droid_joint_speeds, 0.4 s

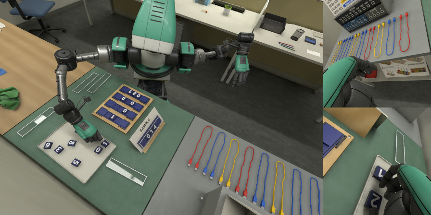R joints 125 69 -104 92 118 -58 -40, 601 -295 21, 0 0 -100, 57 82 0, 25, tips 16 19 107, 16 74 108, 7 44 74, -10 40 66, -21 39 60. L joints 131 123 -57 125 108 -99 6, 301 459 215, 0 0 -100, -100 0 0, 96, tips 15 12 123, 21 -106 124, 4 -106 125, -13 -107 122, -28 -104 102. Torso joints 86. Base. Camera 973 -14 821, -59 8 -81, 1 100 9

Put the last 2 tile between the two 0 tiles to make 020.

[-0.06, 0.00, 0.00, 0.01, -0.01, 0.06, -0.02, 0.74, 0.000, 0.000, 0.000, 0.000, 0.000, 0.000, 0.000, 0.000, 0.000, 0.000, 0.000, 0.000, 0.000, 0.000, 0.000, 0.00, 0.00, 0.00, 0.00, 0.00, 0.00, 0.00, 0.00, 0.000, 0.000, 0.000, 0.000, 0.000, 0.000, 0.000, 0.000, 0.000, 0.000, 0.000, 0.000, 0.000, 0.000, 0.000, 0.001, 0.000, 0.000, 0.000]
